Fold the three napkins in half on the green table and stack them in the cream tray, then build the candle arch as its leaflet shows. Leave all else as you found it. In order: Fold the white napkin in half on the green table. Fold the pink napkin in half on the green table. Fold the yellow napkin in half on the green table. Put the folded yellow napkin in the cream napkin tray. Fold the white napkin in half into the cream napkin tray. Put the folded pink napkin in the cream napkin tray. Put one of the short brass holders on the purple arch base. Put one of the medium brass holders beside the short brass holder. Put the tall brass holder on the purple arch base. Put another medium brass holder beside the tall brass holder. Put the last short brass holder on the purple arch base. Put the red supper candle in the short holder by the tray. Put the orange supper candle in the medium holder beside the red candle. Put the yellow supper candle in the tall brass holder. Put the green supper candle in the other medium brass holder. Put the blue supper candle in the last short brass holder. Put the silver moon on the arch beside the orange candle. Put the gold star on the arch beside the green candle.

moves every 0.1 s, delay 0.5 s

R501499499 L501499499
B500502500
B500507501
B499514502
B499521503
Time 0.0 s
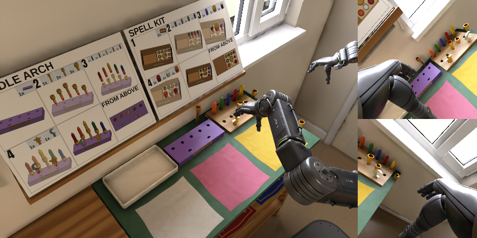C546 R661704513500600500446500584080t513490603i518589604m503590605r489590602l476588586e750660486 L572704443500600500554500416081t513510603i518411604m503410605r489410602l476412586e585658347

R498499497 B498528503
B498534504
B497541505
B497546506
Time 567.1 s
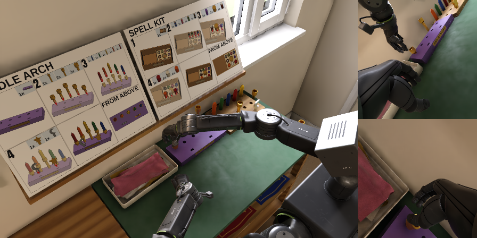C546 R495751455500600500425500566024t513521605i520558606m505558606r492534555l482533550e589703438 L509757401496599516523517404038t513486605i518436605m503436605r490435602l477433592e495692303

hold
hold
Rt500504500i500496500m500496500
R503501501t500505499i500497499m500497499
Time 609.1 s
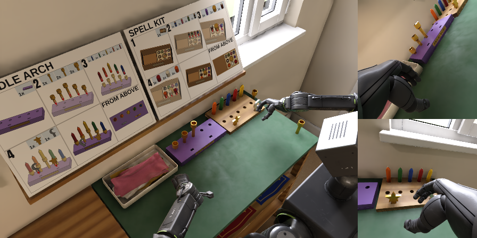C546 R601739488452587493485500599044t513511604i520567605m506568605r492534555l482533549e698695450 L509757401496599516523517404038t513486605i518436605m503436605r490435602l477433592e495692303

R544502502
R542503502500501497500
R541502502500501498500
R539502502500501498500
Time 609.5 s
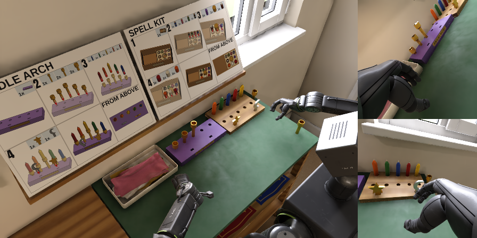C546 R619740489454589494487500599044t513511604i520567605m506568605r492534555l482533549e711702436 L509757401496599516523517404038t513486605i518436605m503436605r490435602l477433592e495692303

R538503501500501498500
R537505500e509509474
R535507498500501499500e508510474
R533510497e507510474
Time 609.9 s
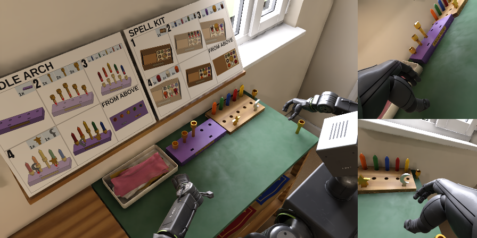C546 R633741490456590495488500599044t513511604i520567605m506568605r492534555l482533549e717707425 L509757401496599516523517404038t513486605i518436605m503436605r490435602l477433592e495692303

R530511496
R522509497
hold
R504501498
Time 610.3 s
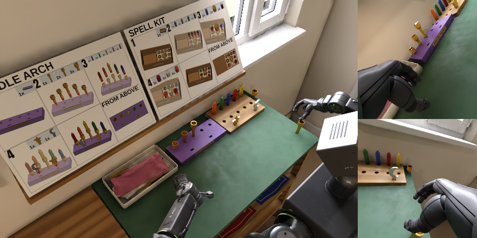C546 R644743491458591495489500599044t513511604i520567605m506568605r492534555l482533549e720709418 L509757401496599516523517404038t513486605i518436605m503436605r490435602l477433592e495692303

hold
hold
hold
hold
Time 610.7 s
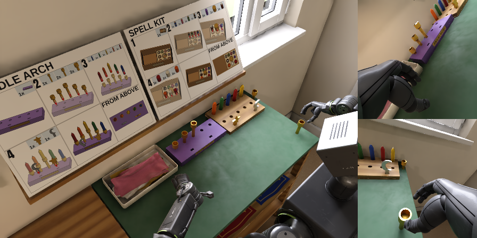C546 R654746490458590496490500599044t513511604i520567605m506568605r492534555l482533549e722712409 L509756401496599516523517404038t513486605i518436605m503436605r490435602l477433592e495692303

R499499499
hold
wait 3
R499503498
R498507498t500501500i500499500
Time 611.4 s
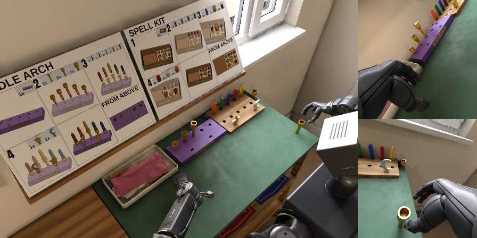C546 R654746490458591496490500599044t513511604i520567605m506568605r492534555l482533549e722712409 L509757401496599516523517404038t513486605i518436605m503436605r490435602l477433592e495692303

R496509497m500499500
R496510498m499500500
R496510498m500499500
R496510498m500500501
R496510498t500501500m500499500
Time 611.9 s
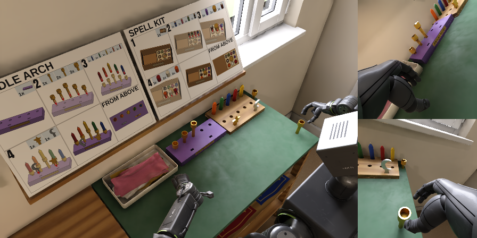C546 R654746489458591496490500599044t513511604i520567605m506568605r492534555l482533549e722712409 L509757401496599516523517404038t513486605i518436605m503436605r490435602l477433592e495692303

R496510498500501500500
R496510498t500501500
R496509498
R497506498
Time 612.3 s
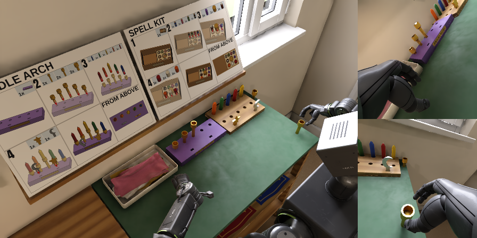C546 R652750489458591496490500599042t513512604i520566605m505567605r492534555l482533549e722712410 L509757401496599516523517404038t513486605i518436605m503436605r490435602l477433592e495692303

R499503498
hold
hold
hold
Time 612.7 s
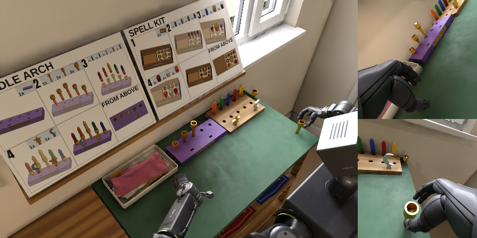C546 R651754489458591496490500600041t513512604i520566605m505566605r492534555l482533549e722712410 L509757401496599516523517404038t513486605i518436605m503436605r490435602l477433592e495692303

Rt500503500i500497500m500497500
Rt500504500i499498500m500498500
Rt500509499i499496499m500496499r500500498l501500499
Rt500501500i500499500m500499500r500499500l501500501
